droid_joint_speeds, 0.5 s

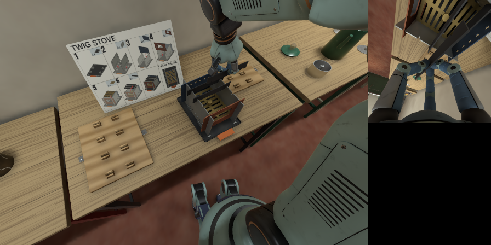R joints -11 5 102 -25 61 1, 447 -7 220, 13 -33 -94, 93 37 0, 0, tips 0 -8 146, 5 5 145, -5 5 145. Torso joints 197. Camera 41 202 615, 47 -6 -88, -12 -99 0

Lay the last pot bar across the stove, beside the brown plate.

[-0.22, -0.13, 0.47, -0.15, -0.23, 0.38, 0.73, 0.000, 0.000, 0.000, 0.000, 0.000, 0.000, 0.000, 0.000, 0.000, 0.000]
